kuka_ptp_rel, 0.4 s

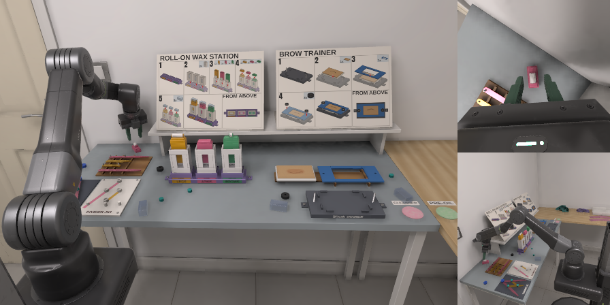R joints -8 61 49 11 54 -34, 789 73 922, 25 19 -95, 60 -80 0, 38. Torso joints 485. Base. Camera -442 -462 1504, 87 8 -48, 7 -100 -5

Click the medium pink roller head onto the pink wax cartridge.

PTP_REL {A1 -0.16, A2 3.46, A3 1.17, A4 0.67, A5 -4.58, A6 -0.98}
